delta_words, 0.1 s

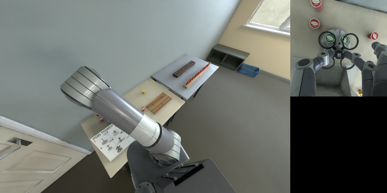R -324 791 471, -12 97 20, 64 -8 77, 25, tips 0 -25 175, 30 94 176, 0 24 177, -30 95 176. Base. Camera 1818, 0 78 62, 100 0 0

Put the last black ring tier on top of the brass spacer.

R right 0 open 9t500495500i500518491m500504500r500519489 B500500500
